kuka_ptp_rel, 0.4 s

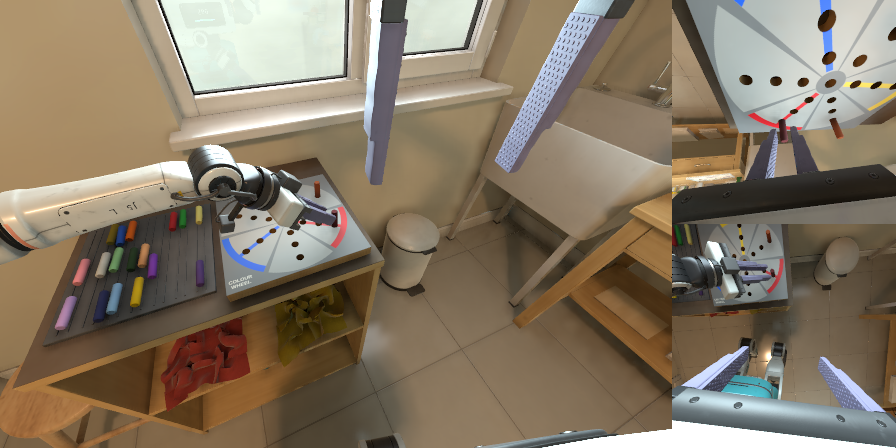R joints 148 35 -108 102 -42 98 -117, 343 -147 324, 0 0 -100, 0 -100 0, 128. L joints 83 30 -90 96 -102 43 7, 556 -47 70, 34 -61 -71, 88 48 1, 24. Torso joints 259. Base. Camera 150 -12 450, 70 -10 -71, -15 -99 0

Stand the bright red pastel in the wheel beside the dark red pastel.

L: PTP_REL {A1 9.11, A2 5.28, A3 -1.16, A4 -1.94, A5 9.41, A6 17.38, A7 -35.68}
